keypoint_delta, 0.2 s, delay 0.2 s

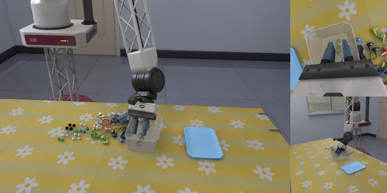R -12 509 654, -16 77 -62, -97 0 25, 24. Camera 558, 1 49 87, 100 -2 0

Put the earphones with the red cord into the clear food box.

R500487502
